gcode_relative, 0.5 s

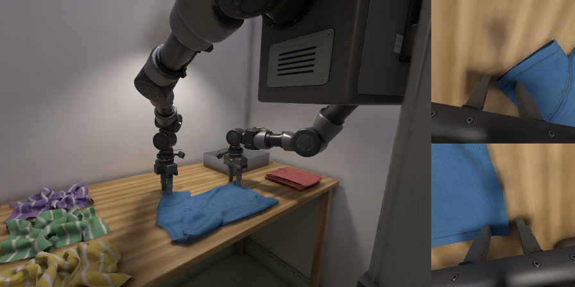R 553 -86 21, 0 0 -100, 99 13 0, 42. L 609 216 20, 0 0 -100, -99 -14 0, 42. Base. Camera -194 462 391, 84 -50 -21, -51 -86 2

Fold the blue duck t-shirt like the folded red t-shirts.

T1 G91 G1 X-1.8 Y-0.2 Z-7.4 A0.0 B0.0 C0.0 S31.5
T2 G91 G1 X-1.5 Y-0.2 Z-7.1 A-0.1 B0.2 C-0.5 S30.9
